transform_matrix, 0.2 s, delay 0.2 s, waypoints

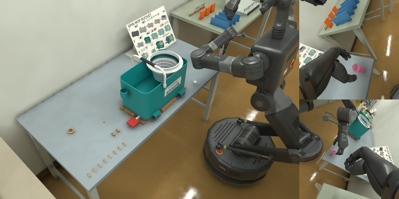R 454 -324 986, 0 0 -100, 6 100 0, 0, tips 16 42 123, 24 51 125, 6 49 124, -10 42 60, -21 40 55. L 401 -179 820, 1 0 -100, -71 70 0, 63, tips 15 -8 125, 24 -86 126, 7 -86 125, -10 -40 66, -21 -40 59. Base. Camera -223 1315 1848, 47 -53 -71, -75 -66 0
right matrix: -0.998 0.057 -0.001 0.454 0.057 0.998 -0.005 -0.324 0.001 -0.005 -1.000 0.986; gripper: 0.000; thumb: 0.016 0.042 0.123; index: 0.024 0.051 0.125; middle: 0.006 0.049 0.124; ring: -0.010 0.042 0.060; little: -0.021 0.040 0.055
left matrix: -0.704 -0.710 0.005 0.401 -0.710 0.705 0.001 -0.179 -0.004 -0.003 -1.000 0.820; gripper: 0.063; thumb: 0.015 -0.008 0.125; index: 0.024 -0.086 0.126; middle: 0.007 -0.086 0.125; ring: -0.010 -0.040 0.066; little: -0.021 -0.040 0.059
base: 0.000 0.000 0.000

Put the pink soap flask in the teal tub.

right matrix: -0.998 0.057 -0.001 0.454 0.057 0.998 -0.005 -0.323 0.001 -0.005 -1.000 0.986; thumb: 0.016 0.045 0.123; index: 0.024 0.049 0.125; middle: 0.005 0.049 0.125
left matrix: -0.704 -0.710 0.005 0.400 -0.710 0.704 0.001 -0.179 -0.005 -0.003 -1.000 0.807; gripper: 0.053; thumb: 0.015 -0.014 0.125; index: 0.024 -0.082 0.126; middle: 0.007 -0.081 0.125; ring: -0.010 -0.040 0.065; little: -0.021 -0.040 0.058
base: 0.000 -0.001 0.000
